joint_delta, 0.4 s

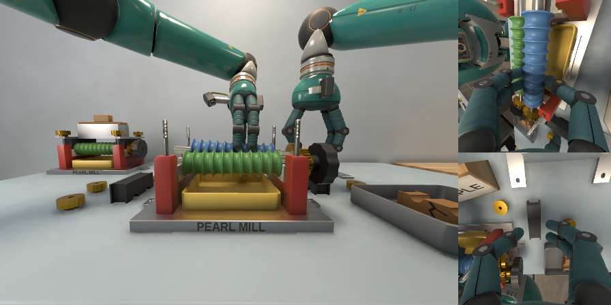R joints 112 66 -66 102 -80 98 -27, 506 -168 77, -1 0 -100, 1 -100 0, 35, tips 0 -26 145, 12 26 147, -12 26 147. L joints 128 28 -90 60 -42 106 61, 450 -20 87, -60 3 -80, 80 3 -59, 31, tips 0 24 144, 12 -24 146, -12 -24 146. Torso joints 380. Base. Head 1 6. Camera 187 1 107, 99 1 -10, 1 -100 0

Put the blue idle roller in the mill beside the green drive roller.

R500500500500500500500501t500500500i500500500m500500500 L483523509528498469489485t500461477i500534485m500534485 B500500500 E499500
